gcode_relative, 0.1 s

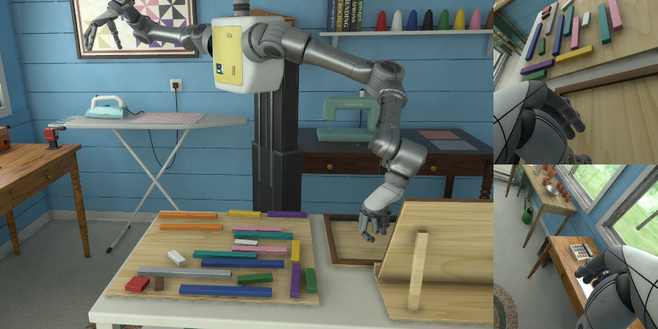R 495 -329 548, 0 0 -100, 100 0 0, 104, tips 9 -10 133, 25 112 135, 7 113 135, -11 113 131. L 92 748 59, -18 2 -98, -97 17 18, 29, tips 15 -28 134, 26 -73 135, 7 -73 135, -11 -44 71. Base. Camera 948 1423 604, -51 -80 -31, -84 54 -2

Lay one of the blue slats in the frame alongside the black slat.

T2 G91 G1 X20.1 Y-6.7 Z0.4 A-0.3 B-0.6 C3.9 S28.8
